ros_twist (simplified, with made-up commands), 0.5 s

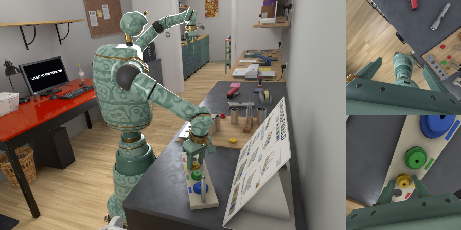R 225 -620 31, -10 15 -98, -90 -44 2, 50. L 474 111 368, 0 0 -100, 0 -100 0, 110. Base. Camera -3 -1360 569, 19 90 -38, 97 -24 -8

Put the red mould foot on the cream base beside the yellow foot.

right_twist: {linear: {x: 0.031, y: 0.026, z: 0.056}, angular: {x: 0.00, y: 0.00, z: -0.01}}
right_gripper: {position: 0.051}
left_twist: {linear: {x: 0.000, y: 0.000, z: 0.000}, angular: {x: 0.00, y: 0.00, z: 0.00}}
left_gripper: {position: 0.110}
cmd_vel: {linear: {x: 0.000, y: 0.000}, angular: {z: 0.000}}
